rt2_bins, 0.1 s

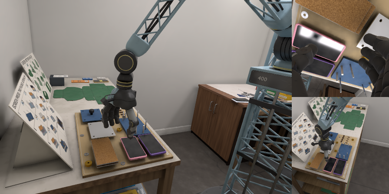R 696 -334 106, 1 -5 -100, 20 -98 5, 93, tips 0 -61 176, 30 55 178, 0 55 178, -30 55 178. Camera 1022 241 472, -58 -75 -32, -81 58 9

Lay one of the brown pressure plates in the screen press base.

0 135 131 126 129 128 153 97 128 130 128 128 128 128 128 128 128 128 128 128
